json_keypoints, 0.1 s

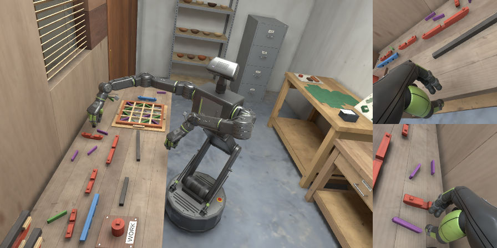R 572 -513 88, -1 -2 -100, 96 27 -1, 21, tips 15 29 125, 23 65 126, 6 65 126, -10 41 66, -21 39 60. L 397 -34 93, 0 1 -100, -85 53 1, 16, tips 15 -32 125, 24 -63 126, 6 -63 125, -10 -40 66, -21 -39 60. Base. Camera 1278 630 984, -70 -47 -54, -63 77 14
{"right": {"points": [572.5, -510.2, 208.2, 552.1, -518.2, 88.5, 591.6, -507.2, 88.0], "thumb": [14.7, 28.7, 124.7], "index": [23.4, 64.6, 125.8], "middle": [6.5, 64.7, 125.5], "ring": [-10.2, 40.7, 65.8], "little": [-21.1, 39.4, 59.7]}, "left": {"points": [397.1, -35.0, 213.5, 381.2, -24.5, 93.6, 412.0, -43.8, 93.3], "thumb": [14.5, -31.5, 124.7], "index": [23.9, -62.8, 126.0], "middle": [6.3, -62.9, 125.3], "ring": [-9.7, -40.5, 66.0], "little": [-21.5, -38.7, 59.8]}, "base": [0.0, 0.0, 0.000]}

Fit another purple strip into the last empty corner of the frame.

{"right": {"points": [582.5, -537.1, 200.4, 562.3, -544.4, 80.6, 600.8, -531.5, 80.2], "thumb": [14.8, 28.6, 124.7], "index": [23.4, 64.7, 125.8], "middle": [6.5, 64.3, 125.5], "ring": [-10.3, 40.7, 65.4], "little": [-20.8, 39.4, 59.9]}, "left": {"points": [397.3, -34.8, 213.4, 381.1, -24.3, 93.6, 412.2, -43.8, 93.3], "thumb": [14.7, -32.3, 124.6], "index": [23.9, -62.9, 126.0], "middle": [6.3, -62.7, 125.2], "ring": [-10.4, -40.3, 65.5], "little": [-21.2, -38.7, 59.8]}, "base": [-0.1, 0.0, 0.000]}
